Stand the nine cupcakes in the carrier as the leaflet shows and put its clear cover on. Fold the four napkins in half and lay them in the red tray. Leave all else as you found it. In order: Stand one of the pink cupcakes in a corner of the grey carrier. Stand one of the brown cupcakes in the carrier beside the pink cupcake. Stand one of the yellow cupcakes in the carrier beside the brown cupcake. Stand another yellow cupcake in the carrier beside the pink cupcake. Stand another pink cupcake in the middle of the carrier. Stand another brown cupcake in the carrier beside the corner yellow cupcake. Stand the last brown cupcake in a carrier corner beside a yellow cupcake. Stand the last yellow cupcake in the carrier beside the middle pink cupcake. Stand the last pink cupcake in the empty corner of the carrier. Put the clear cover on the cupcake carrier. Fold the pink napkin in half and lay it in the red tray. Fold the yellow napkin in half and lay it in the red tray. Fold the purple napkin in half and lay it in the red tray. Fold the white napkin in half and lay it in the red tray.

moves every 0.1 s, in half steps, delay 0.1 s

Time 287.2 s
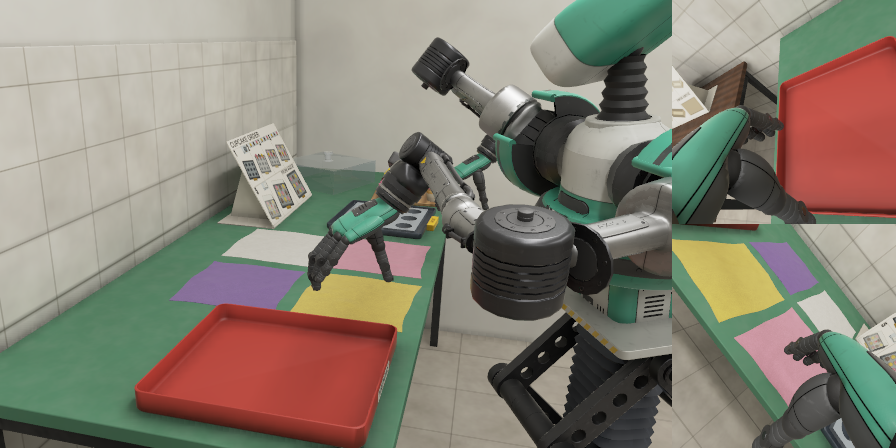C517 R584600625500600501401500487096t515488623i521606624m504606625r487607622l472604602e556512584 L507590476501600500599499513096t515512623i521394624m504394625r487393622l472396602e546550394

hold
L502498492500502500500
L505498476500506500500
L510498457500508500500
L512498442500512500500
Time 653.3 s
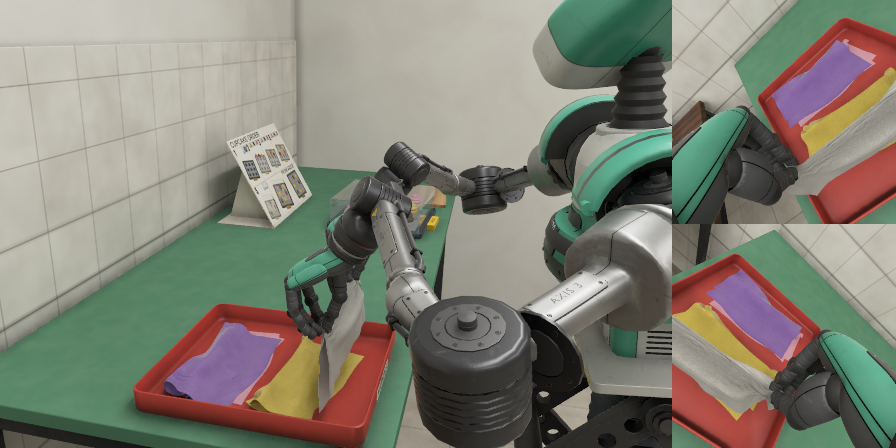C517 R508600501507600496401508513000t515536622i521546624m505545624r488547622l473549609e580575564 L495600454509600500593492464000t515464623i521453624m504456624r488453622l472451609e527561360

R513532518497500490500 L512534516497500490500
R502532515498500492500 L499532514498500492500
R488528512499500494500 L487528510499500494500
R480524509499500494500 L482524508500500496500
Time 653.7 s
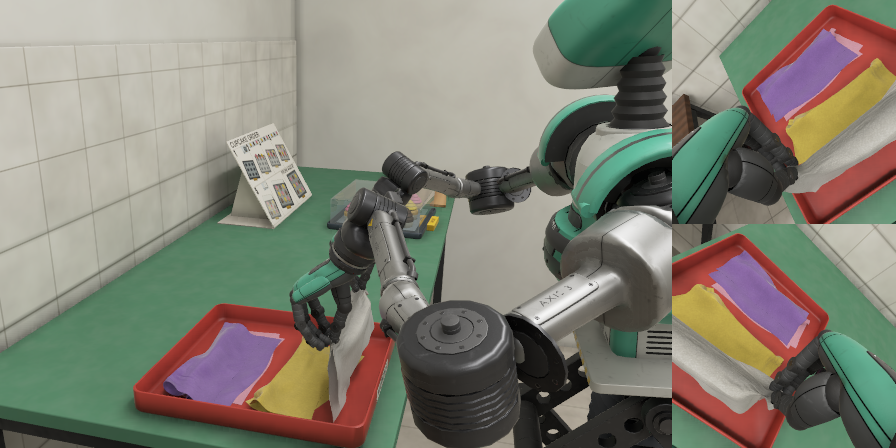C517 R510606504514599494402514513000t515536622i521546624m505545624r488547622l473549609e584576566 L497607457515599498592486464000t515464623i521453625m504455624r488453622l472451609e525564364

R476520507 L478520506500500496500
R475518508 L475518505
R475514508499500498500 L474514506
R472512507 L472512507
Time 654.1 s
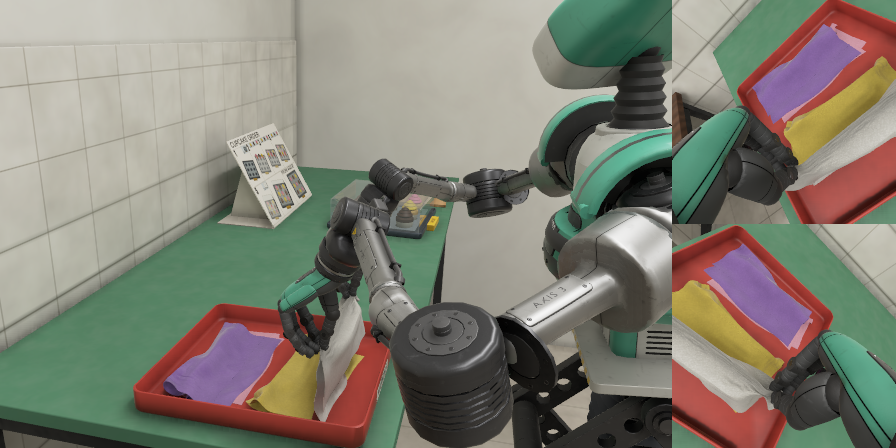C517 R505610506516599494402517513000t515536622i521546624m505545624r488547622l473549609e583577564 L492610459517599497592483464000t515464623i521453625m504455624r488453622l472451609e525565366

R472510507 L472512507
R472510507 L471512505
R472510507 L472510507
R472510507 L472510507e493496511
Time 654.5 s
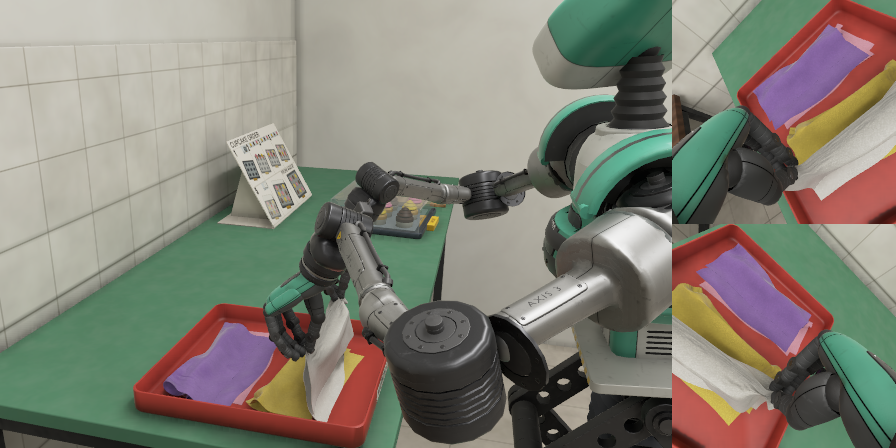C517 R499612507517598493402517513000t515536622i521546624m505545624r488547622l473549609e579578562 L486612460517598497592483464000t515464623i521453625m504455624r488453622l472451609e523566369

R473508509 L474508506
R476508507 L475508505
R484504505 L483506503
hold
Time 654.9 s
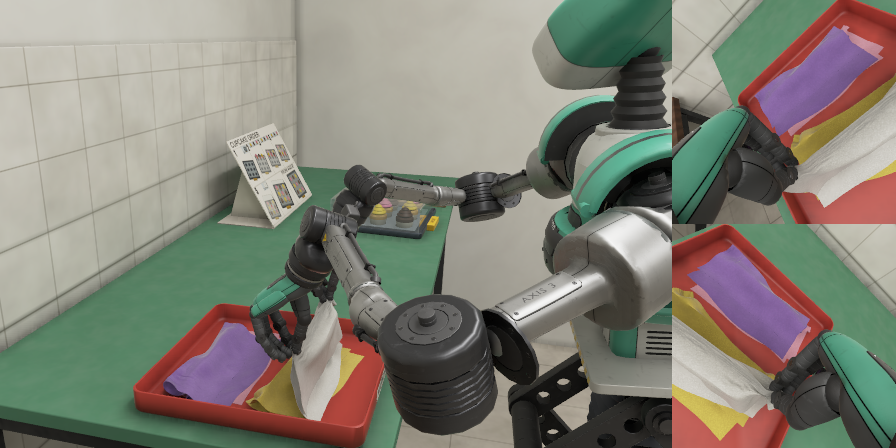C517 R495613508517598493402517513000t515536622i521546624m505545624r488547622l473549609e578578561 L482614461517599498592483464000t515464623i521453625m504455624r488453622l472451609e522566371

R498500501
hold
hold
L500502500
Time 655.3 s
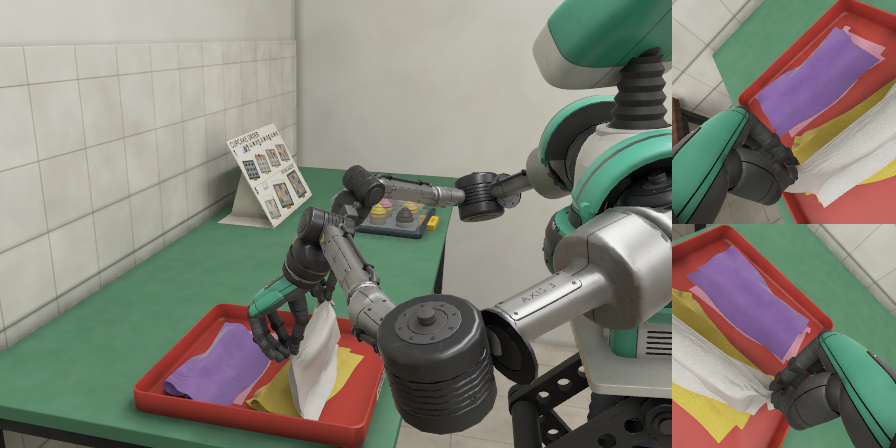C517 R495613508517598494402517513000t515536622i521546624m505545624r488547622l473549609e577578561 L481614461517599498592484464000t515464623i521453625m504455624r488453622l472451609e522566371

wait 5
R498502501500498500500 L503502498499500498500
R498504501501496497500 L508504498500498496500
R498506501500494496500 L511504496499496494500
R498508501 L511506496500494496500
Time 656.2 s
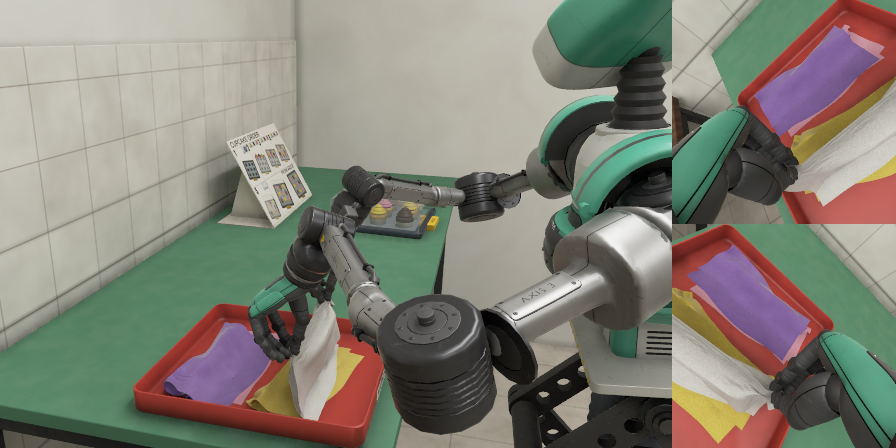C517 R495613508517598494402518512000t515536622i521546624m505545624r488547622l473549609e577578560 L482614461518598498592483465000t515464623i521453625m504455624r488453622l472451609e522566371

R497510502498496497500 L508508498498494497500
R494514501499494498500 L503512498
R490516503 L498518501499498498500
R488520503500496500500 L494522501500498500500
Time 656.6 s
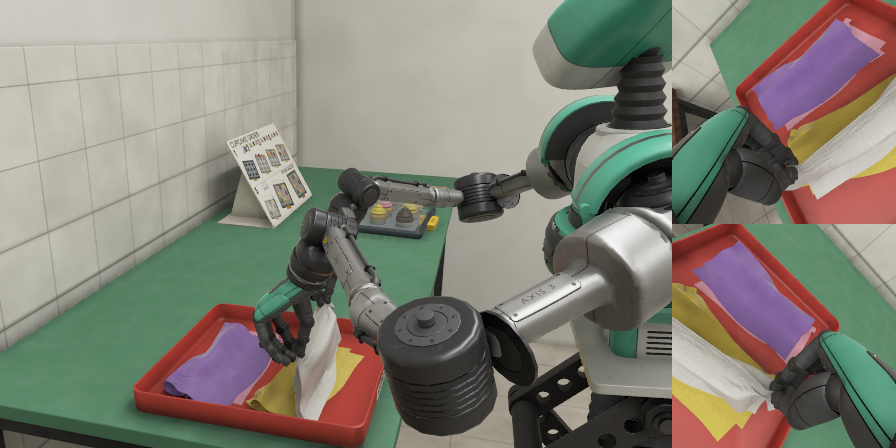C517 R494615508520598494402520508000t515537622i521546624m505545624r488547622l473549609e577578560 L484615461520598497593480468000t515464623i521453625m504455624r488453622l472451609e522567372

R486522504 L492524502500498500500
R484522505501498502500 L489524502501498502500
R485522506501500506500 L488524503501498506500
R484520505502500508500 L486522504502500508500
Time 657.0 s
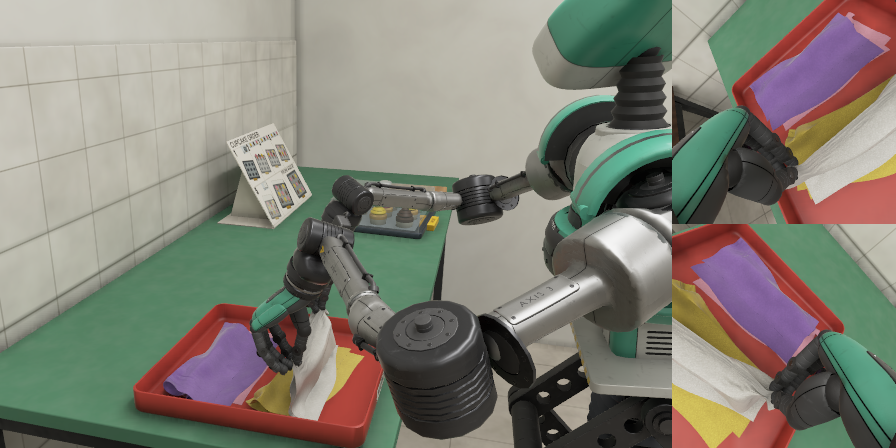C517 R491620509519598495402519506000t515537622i521546624m505545624r488547622l473549609e576580559 L482620461520598498593481470000t516464623i521453625m504455624r488453622l472451609e523569373

R485520506503500510500 L484520505502502511500
R484518505502500511500 L481520504502502511500
R484518505502500511500e506502503 L481520504502500511500
R484518505502500511500 L483518503503500510500
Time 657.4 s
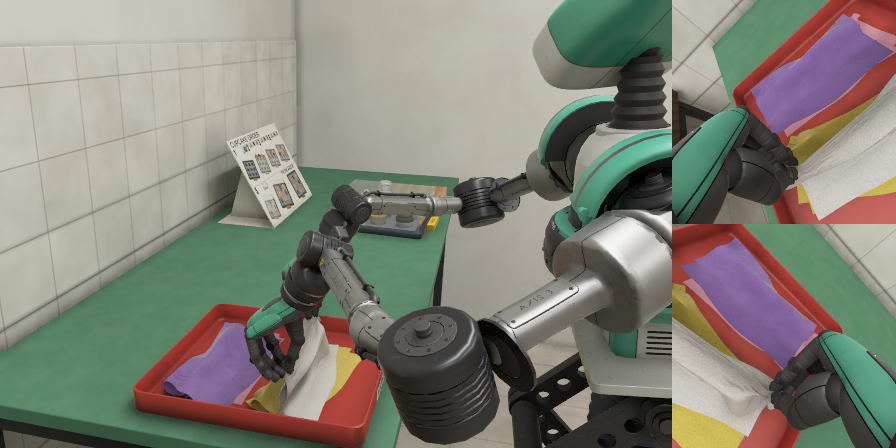C517 R488623510514599496401514507000t515537622i521546624m505545624r488547622l473549609e577581558 L479623462514599499594487469000t516464623i521453625m504455624r488453622l472451609e523570373

R487514505503500512500 L486514504503500510500
R490514503503502512500 L488512503503500512500
R490510503503502512500 L490510503503502512500
R490510503503500512500 L490510503503502512500
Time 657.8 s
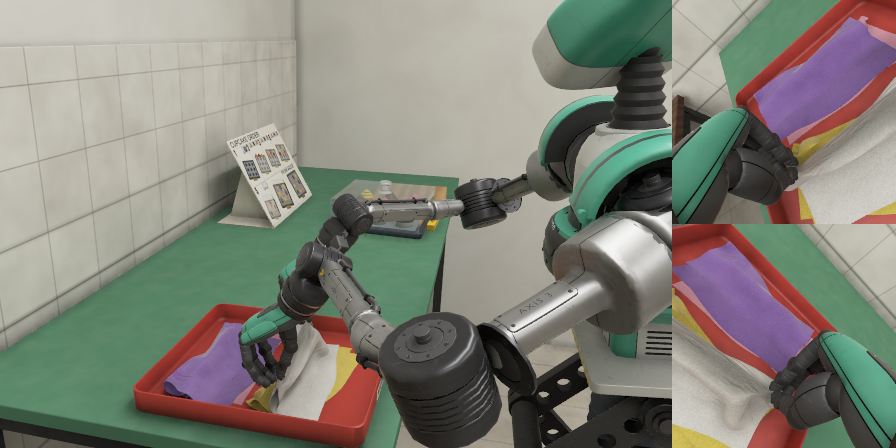C517 R485625510506600497400506507000t515536622i521546624m505545624r488547622l473549609e578581559 L476626463507600501595494469000t516464623i521453625m504455624r488453622l472451609e524572373

R490510503503500512500 L489510502503500512500
R491510505503500512500 L489512502503500512500
R492508502502500511500 L489510502503500512500
R492508502502500511500 L490508503502500511500
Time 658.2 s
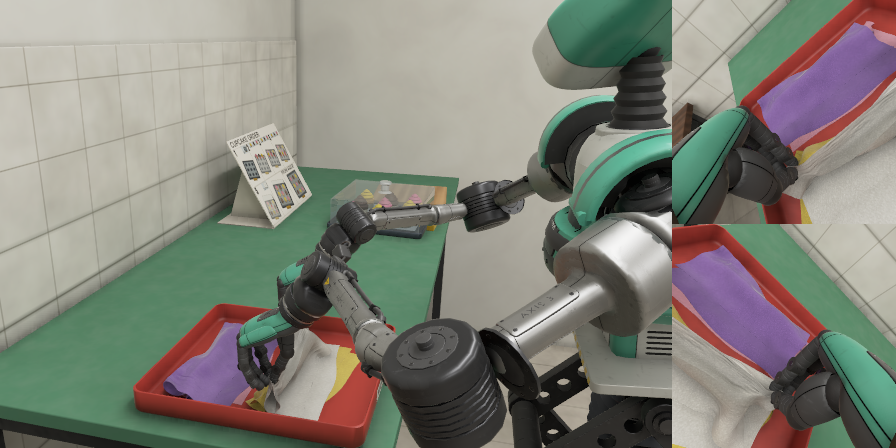C517 R483627511498600499400498508000t515536622i521546624m505545624r488547622l473549609e580583559 L473628464499600502595502468000t515464623i521453625m504455624r488453622l472451609e525573373

Rt505531484
hold
hold
hold
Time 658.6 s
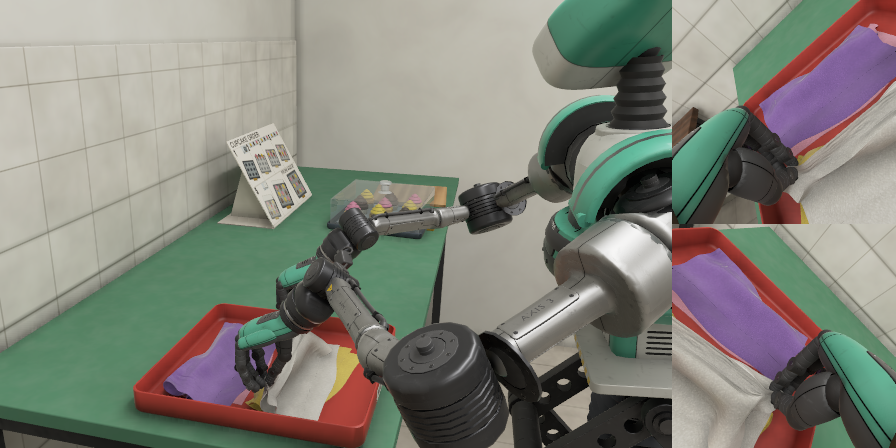C517 R482629511493600499401493508000t515536622i521546624m505545624r488547622l473549609e580584559 L472629464494600503595507468000t515464623i521453624m504455624r488453622l472451609e525574373

R498500501 L497500499500502500500
R497502502501502497500 L493502500501502497500
R497500502500502496500 L491502501500502496500
R497500502499502494500 L491500501499502494500
R497500502 L494500501
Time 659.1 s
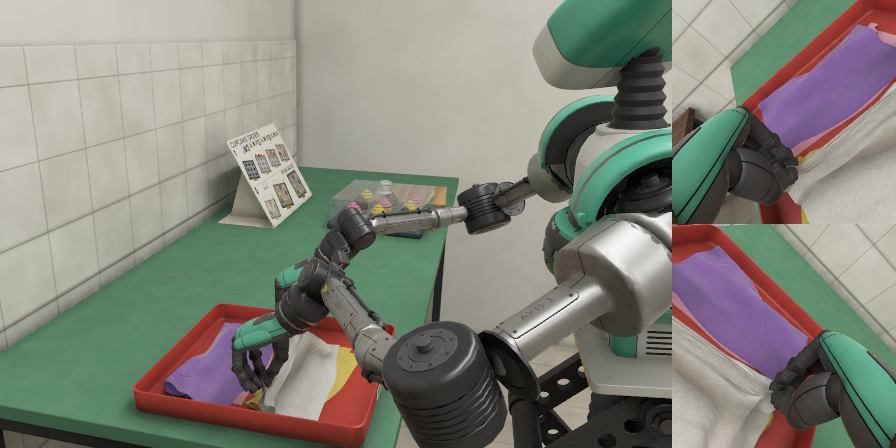C517 R481629512495600499401495509000t515536622i521546624m505545624r488547622l473549609e580584558 L471630464496600503594505467000t515464623i521453624m504455624r488453622l472451609e525574373

R497502502499502494500 L494500501498502497500
L494500501498502497500
R497500502500502496500t505530486i497481490r500501500 L491498501500502496500t504467484e494490506
R497498502t503521491i498491495m500499498r499506500l498506501 Lt503476490i499510494m500500498r499494501l499494501
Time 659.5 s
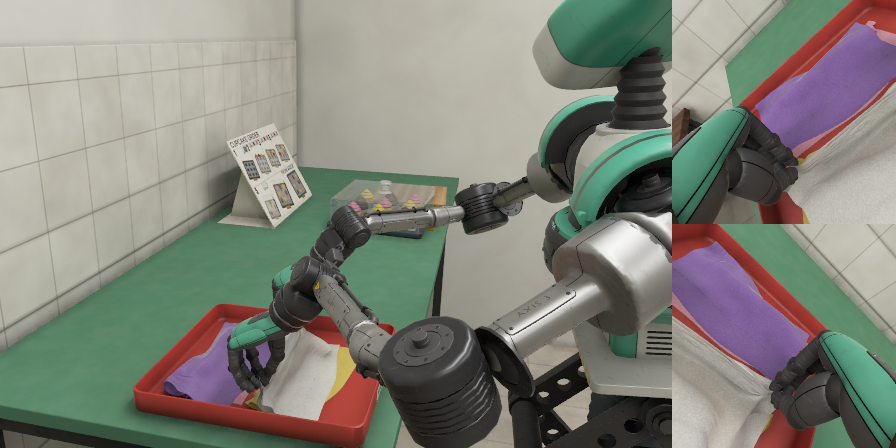C517 R481629512499600499401499510000t515536622i521546624m505545624r488547622l473549609e578583557 L469630465500600502594501466000t515464623i521453625m504455624r488453622l472451609e524573375

R497496502499500498500t501501500i500511502m499514501r499515501l498515501 L497498499499500498500t500498499i500491500m499485502r499482502l498484501
Rt500487502i500521501m499527503r499523500l499522500 L500498500t499513502i501478501m500472504r500481500l500476500
R498496501t501483503i501520501m500523501l501519499 L498496501t498517502i497478501m500477502r500482499l501483499
Rt500484502i501518499r501511499 Lt499517502i498481500m500486499r501490499
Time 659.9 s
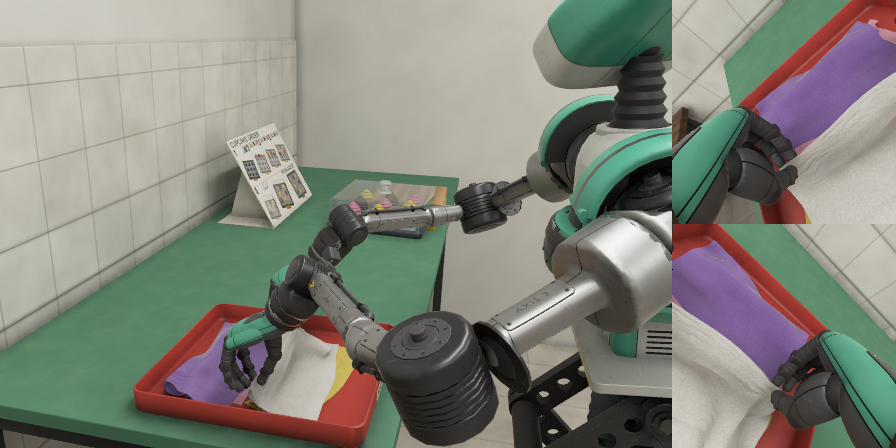C517 R480629512500600498401500510014t515533623i521560626m504563626r486564622l471566610e577583557 L469629465500600501594500466014t515467623i523440625m504436627r487437623l471433610e523572376

Rt500493501i500508500r501505499l501505499 Lt500507500i498493500m500496498r500493499l501496499
Rt500499500r501502500l501502500 Li499498500m500499499
hold
hold
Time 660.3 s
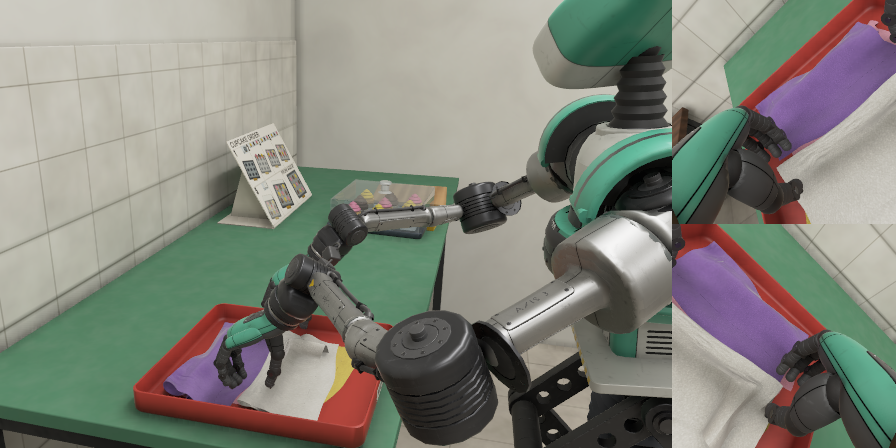C517 R480629512500600498401500510034t515522625i521572626m504571625r488572622l473574609e577583557 L469629465500600502594500466035t515478624i521428625m504428625r487428621l472426609e523572376

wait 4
R501500497
hold
hold
hold
R500488500 L500488500
